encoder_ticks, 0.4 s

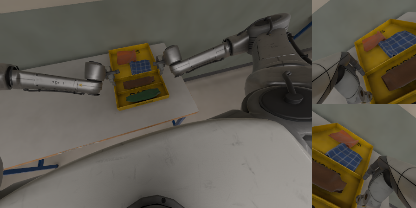R joints 64 62 -95 119 23 -60 103, 614 -208 905, 1 7 -100, 100 -7 0, 28, tips 14 20 134, 17 82 135, 7 47 80, -11 44 71. L joints 80 49 -110 116 26 -60 117, 622 106 906, 0 -7 -100, -100 -2 0, 30, tips 13 -19 134, 16 -83 135, 7 -47 80, -11 -43 71. Torso joints 784. Base. Camera 116 -20 1461, 41 -14 -90, -31 -95 0
2777,2756,969,3406,2312,1369,3224,28,14,20,134,17,82,135,7,47,80,-11,44,71,2962,2601,791,3366,2346,1369,3379,30,13,-19,134,16,-83,135,7,-47,80,-11,-43,71,784,0,0,2048

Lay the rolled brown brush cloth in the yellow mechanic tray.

2793,2821,974,3479,2330,1363,3210,53,10,2,133,16,100,135,7,47,80,-11,44,71,2996,2660,783,3444,2355,1358,3374,55,10,-1,134,16,-101,135,7,-47,80,-11,-43,71,785,0,0,2048
